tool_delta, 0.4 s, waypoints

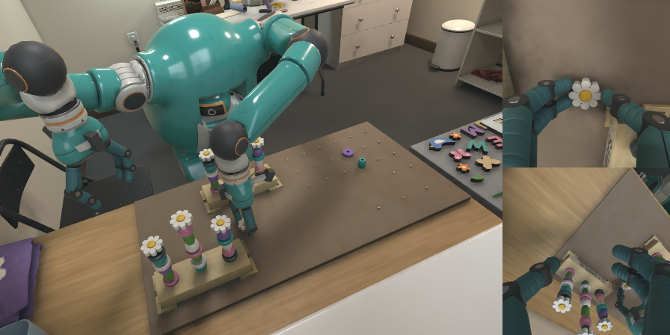R -313 367 402, 0 100 1, 40 -1 92, 60, tips 0 -39 145, 12 38 147, -12 38 146. L -77 547 440, 0 100 -1, 36 -1 -93, 32, tips 0 25 145, 12 -24 146, -12 -24 147. Base. Camera 581, -8 65 75, 99 12 0

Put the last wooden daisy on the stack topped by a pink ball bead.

R500500500500500500501t500500500i500500500m500500501 L500499471500500500482t500477491i500517494m500517494 B500500500
